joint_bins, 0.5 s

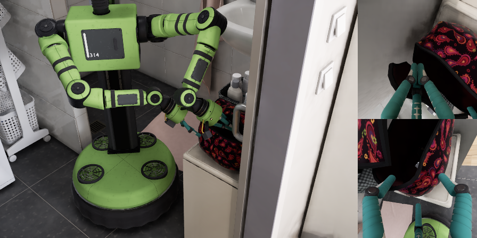R joints 60 -19 -96 74 -137 38 22, 334 365 107, 12 77 -62, 99 -14 2, 96. L joints -57 138 23 105 -107 84 61, 455 472 189, 1 77 -63, 7 -63 -77, 2. Torso joints 543. Camera 1605 208 1105, -80 5 -60, 7 100 -2

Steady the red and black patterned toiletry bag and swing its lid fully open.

128 128 128 128 128 128 128 239 196 96 97 154 120 140 85 0 128
